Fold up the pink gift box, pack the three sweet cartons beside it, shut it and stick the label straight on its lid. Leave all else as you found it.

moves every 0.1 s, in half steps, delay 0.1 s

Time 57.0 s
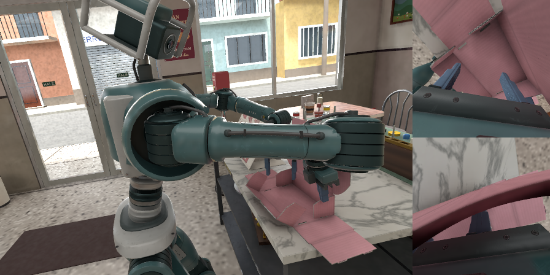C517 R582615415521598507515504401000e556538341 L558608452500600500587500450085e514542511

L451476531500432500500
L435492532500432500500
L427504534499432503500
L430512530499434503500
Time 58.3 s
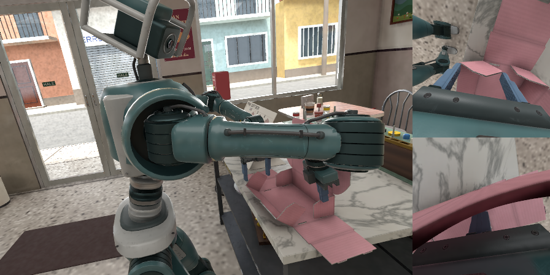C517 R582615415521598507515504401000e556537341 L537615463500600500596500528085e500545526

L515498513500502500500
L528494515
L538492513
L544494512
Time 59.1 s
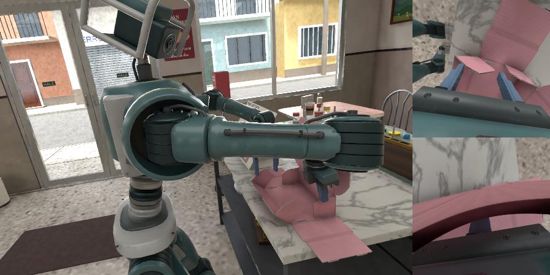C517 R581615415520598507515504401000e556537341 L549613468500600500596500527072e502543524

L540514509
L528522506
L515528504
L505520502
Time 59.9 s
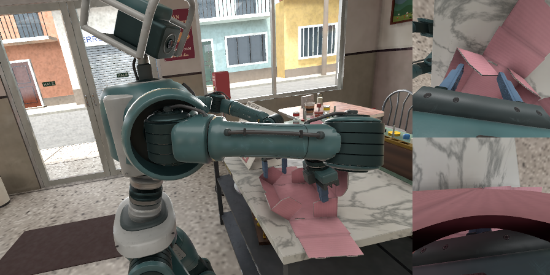C517 R581615415521598507515504401000e556537341 L557618470500600500596500527072e505546521

L540470500499502503500
L561458501499504503500
L574468506498506505500
L573488508497508508500
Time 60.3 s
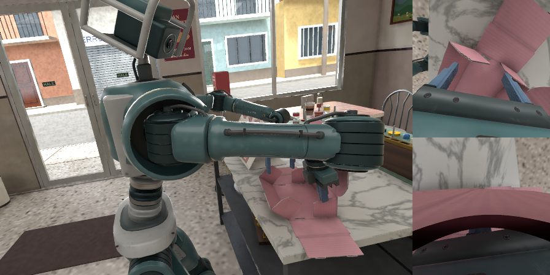C517 R581615415521598507515504401000e556537341 L564612470499600500597501526095e509543517

L547500506498506505500
hold
hold
L501502502
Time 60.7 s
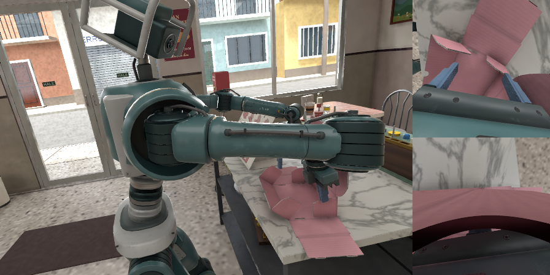C517 R581615415521598507515504401000e556537341 L574610471495600499598505522095e514543510

L503504501
L503514501
L503526501
L503532501
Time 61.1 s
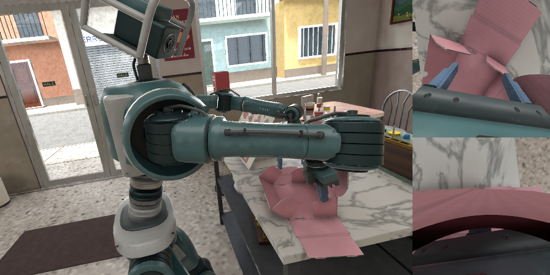C517 R581615415521598507515504401000e556537341 L574611471496600499598504522095e514543510

L502532499
L500526500
hold
hold
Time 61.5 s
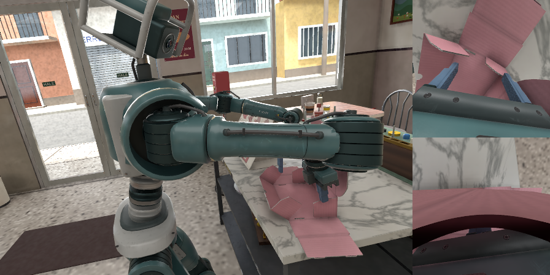C517 R581615415521598507515504401000e556537341 L575614471498600499598502522094e514545510

hold
R501486497499498503538 L496524500
R497460499499502503500 L496526500
R486454507505524497500
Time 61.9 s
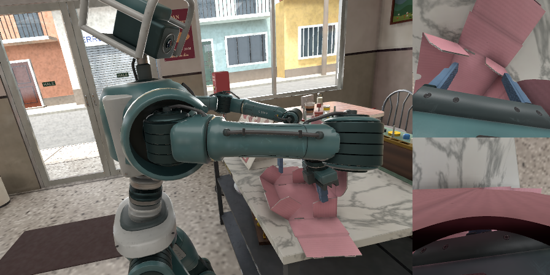C517 R581615414520598506515503401000e556537340 L576614471500600499598500522094e514545510

R464472513508546494500
R455486513512556492500
R453488514512560492500
R453490514513560494500
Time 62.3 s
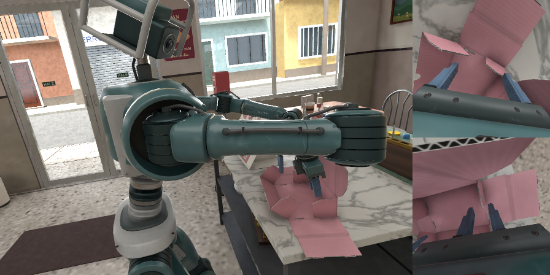C517 R574607416526596506489509401034e556535340 L576615471500600499598500522095e514545510

R453490514512560492500
R453492514513560491500
R452494515514558493500
R449500514516558492500
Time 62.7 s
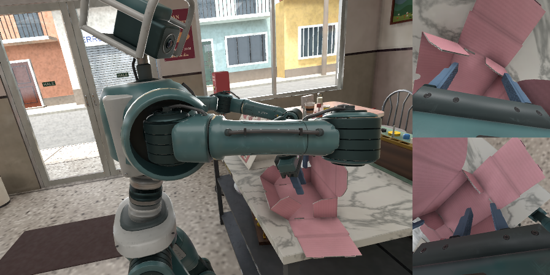C517 R564604419535594502449521416038e557537345 L576615471500600499598500522095e514545510

R447506515518558491500
R446514518521556492500
R447520519522556491500
R449526519523556488500
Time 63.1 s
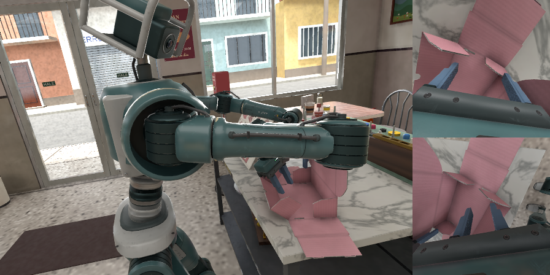C517 R552605422541591500422535447038e557542353 L576615471500600499598500522095e514545510

R451532518525554488500e490548552
R462544514525552483500e492530555
R478552511524548481500e492510560
R492536506515530486500e495500540
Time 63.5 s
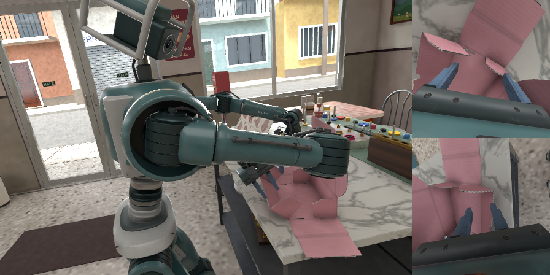C517 R542611426550587499414549488038e556552364 L576615471501600499598500522095e514545510

R499514503
hold
R503502501501500502500
R505504502
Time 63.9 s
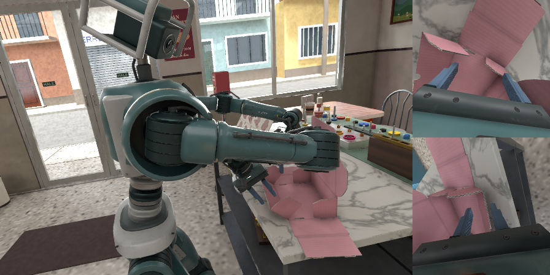C517 R540616427555583498417555503038e555552369 L576615471500600499598500522095e514545510

R519522502500502500500
R534542501 L492522502
R540552500
R536550500
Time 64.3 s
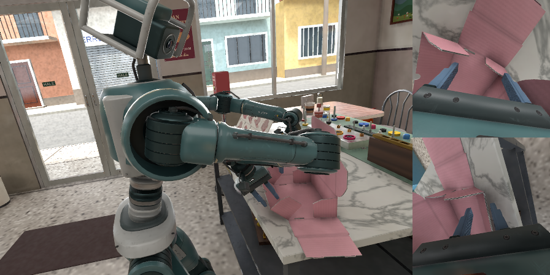C517 R544620427555583498417555504038e555553368 L576615471500600499598500522095e514545510

R522532500501502502500
hold
hold
hold
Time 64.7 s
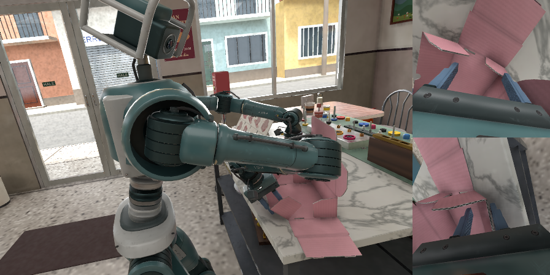C517 R548627427555584497416555505038e554555366 L576615471500600499598500522095e514545510

hold
R503500501500498500462
R505498502
R509496500
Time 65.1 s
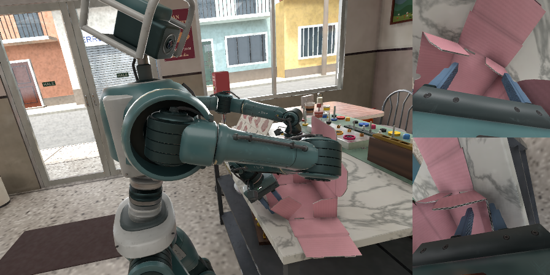C517 R548626427555584498416555504030e554555366 L576615471500600499598500522095e514545510

R512496501
R510496502500502504500
R508498503500502509500
R506504499500500522500
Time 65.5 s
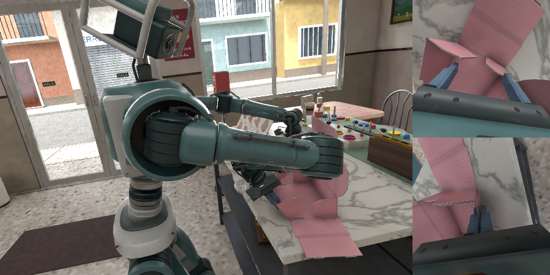C517 R550625427554584498416554505003e555554365 L576615471500600499598500522095e514545510

R511502499502500535500
R511502499502500539500
R512502501502500541500
R512502501503500538500
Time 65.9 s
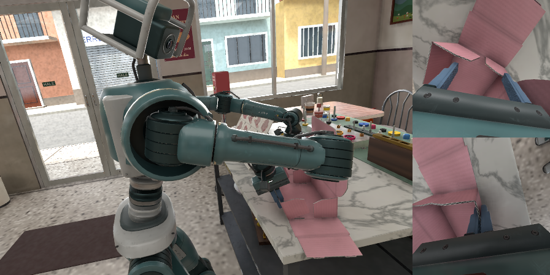C517 R552624426533594498406533504002e556551359 L576615471500600499598500522095e514545510

R513502500503500538500
R514502502503502538500
R513502503504502536500
R508504503503502523500
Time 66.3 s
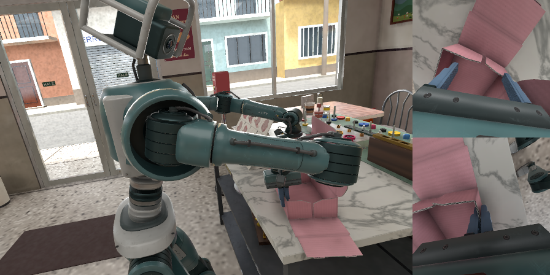C517 R554624426506600499400506505002e556551354 L576615471500600499598500522095e514545510

R505504502503502510500
hold
L490522503
R503504501503500501500
R502504499503498501500 L486522503500500513500
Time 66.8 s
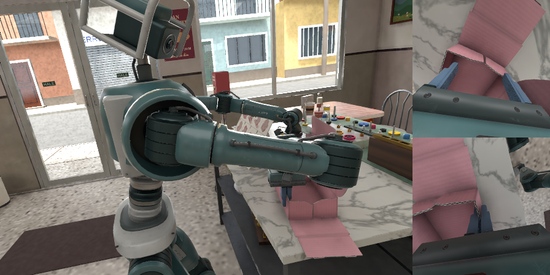C517 R554624426499600499400499505002e556551353 L576615471500600499598500522095e514545510

R499504494503494501500 L479520502500500518500
R498504487503490501500 L470520497500500518500
R497504481503488501500 L464520495500500518500
R497504479503484501500 L457520494
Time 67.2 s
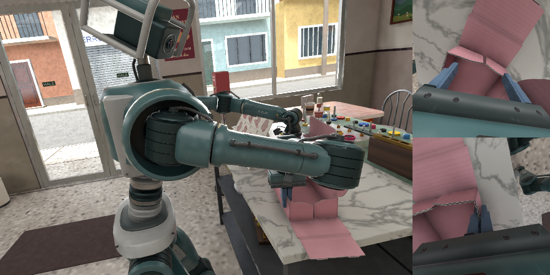C517 R554624424499600499400499500002e556551351 L573614470497600499597503522095e514545511

R497504477503484501500 L454522492
R497504477503482501500 L453522490499500512500
R497504477503482501500 L453522490
R498504479503484501500 L454522489499500512500
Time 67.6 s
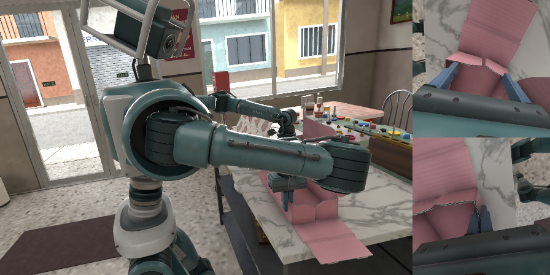C517 R553624419499600499401499487002e555550347 L566614469495600500597505523095e511545514

R499504480503486501500 L459522489
R500504487503488501500e499490485 L464522491
R500504491503490501500e499492489 L468522494
R500504496 L475522495
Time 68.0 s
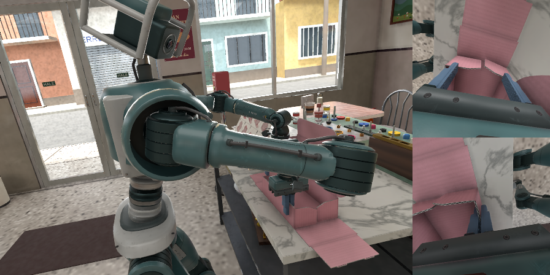C517 R553624415499600499403499477002e555549343 L560614467495600500597504524095e509545517

hold
hold
hold
L490526498498500505500
L492528497497500499500
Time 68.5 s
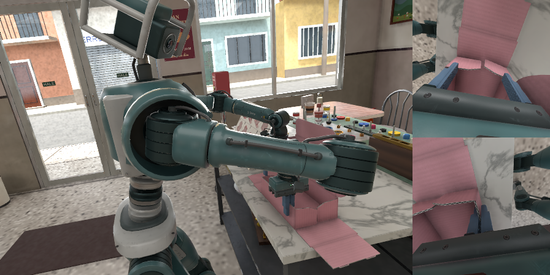C517 R553624414499600499403499476002e555548342 L559614467495600500597505524095e508545518

L495530498496502497500
L495530498497502499500
L496530500499502498500
hold
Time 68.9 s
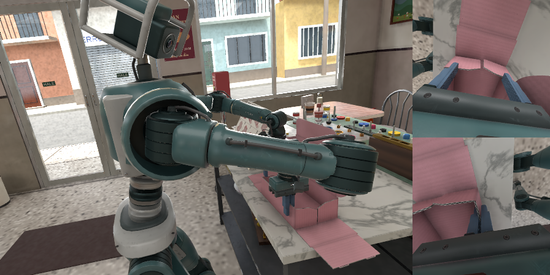C517 R553624414499600499403498476002e555548342 L559614467500600499597500524095e507545519

hold
hold
R502504504503500501514
hold
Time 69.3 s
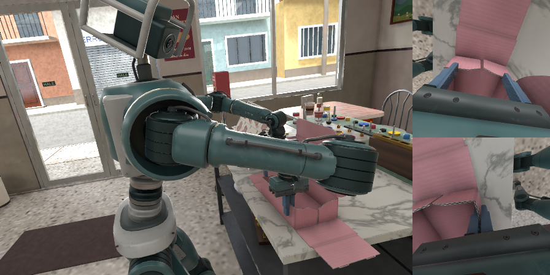C517 R553624414499600499403498476002e555548342 L559614467500600498597500524095e507545519

R501502502
hold
hold
R503494501
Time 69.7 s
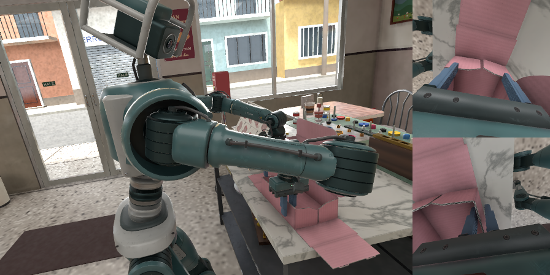C517 R553624414498600500403498476016e555548342 L559614467501600498597500524094e507545519

R503478501
R503438501
R504406494500494500500
R519422466499472498500
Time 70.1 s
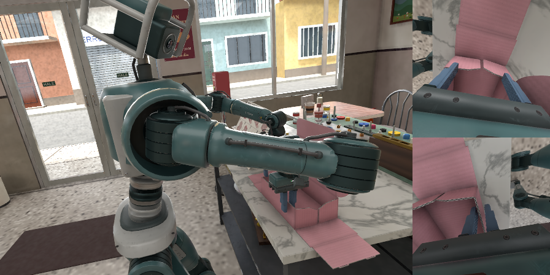C517 R553618414498600500403498476016e555545341 L559614467501600498597500524094e507545519

R535462436499448498500
R545486420502436499500
R549492418502434499500
R548500421501434497500
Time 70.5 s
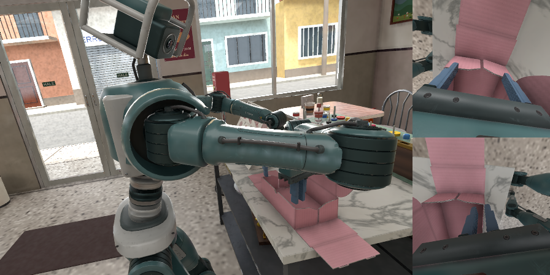C517 R559607403500600500415500447016e552538329 L559614467501600498597500524094e507545519

R550512424501432497500
R550524426499432498500
R551534428499432498500e475500463
R552540430499432498500e477502467
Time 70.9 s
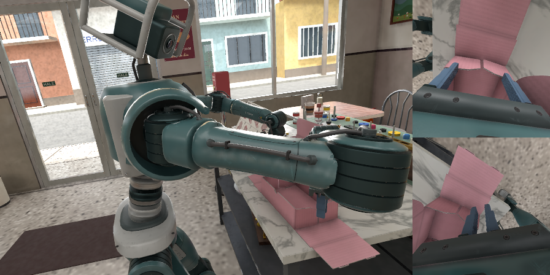C517 R569608387500600501450501414016e546537316 L559614467501600498597500524094e507545519

R553544431499434498500e480506474
R550552435499434498500e488510484
R547560441499436498500 Le500504500
R536566455499448498500
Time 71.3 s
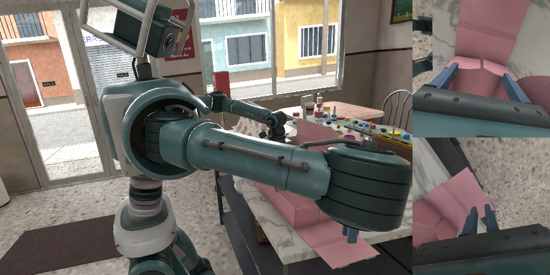C517 R579618372500600500496500400016e542538311 L559614467501600498597500524094e507545519

R524566472499464498500
R513556489499482498500
R506540499500494500500
R503522501
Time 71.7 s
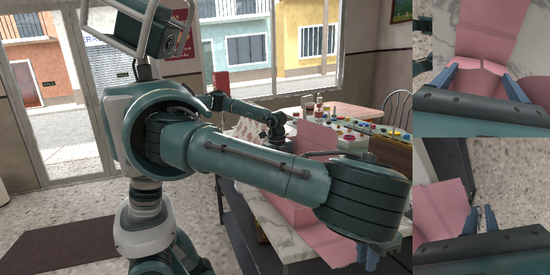C517 R584630365500600500523500403016e542543311 L559614467501600498597500524094e507544519

hold
hold
R501502502
R502502504500500500484
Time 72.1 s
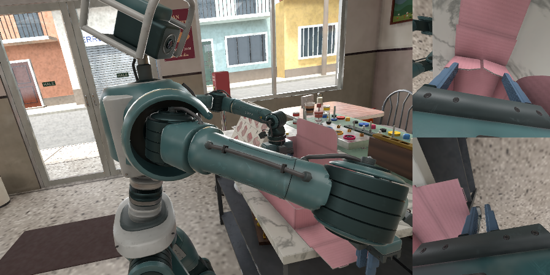C517 R584633365500600500524500403016e542544312 L559614467501600498597500524094e507544519

R498502514
R494500523
R494500523
R497500517
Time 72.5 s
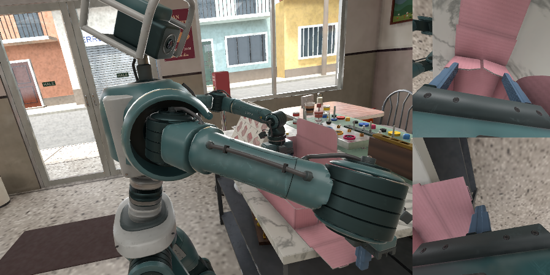C517 R583633368500600500524500403000e543544313 L559614467501600498597500524094e507544519

R501496511
R500488509
R501478511510500502500
R500470513521500505500
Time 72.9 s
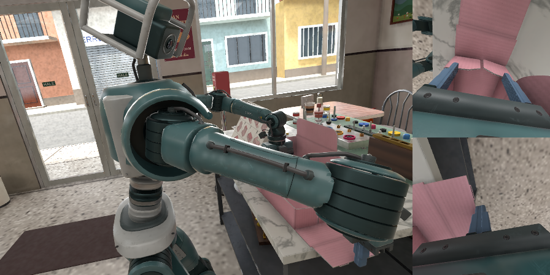C517 R583632369500600500524500403000e543544314 L559614467500600498597500524094e507544519

R498468519529504508500
R494466523533508508500
R490466529534510510500
R487468538535512512500
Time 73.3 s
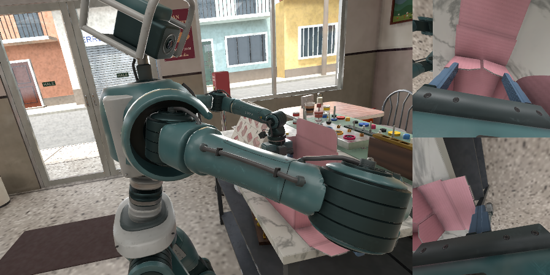C517 R582625371496598520519520404000e539543308 L559614467500600498597500524094e507544519

R481474556533512513500 L495530498
R476484574529512513500
R480510568526514512500
R486534549524512513500
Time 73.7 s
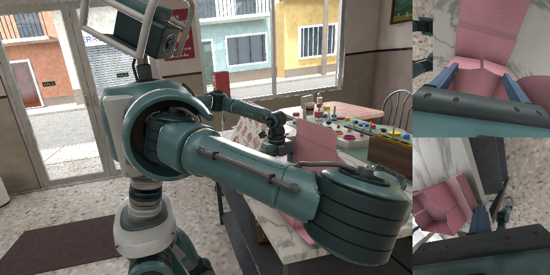C517 R578620383490591540509541409000e537544306 L559614467500600498597500523094e507544519

R491552527521510512500
R496552511520506508500
R498522510519502506500
R495484518518500505500
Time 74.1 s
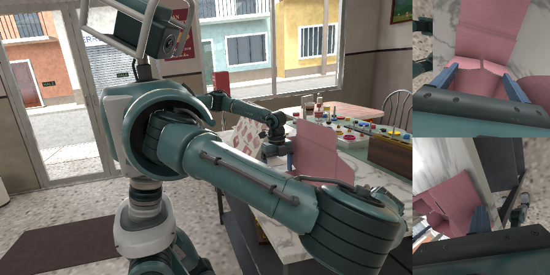C517 R576628387487583555499555417000e537550308 L559614467500600499597500523094e507544519

R492454533518500505500e496490493
R491446540515500504500e500486496
R495462531510500502500e502492499
R498486514e503496501
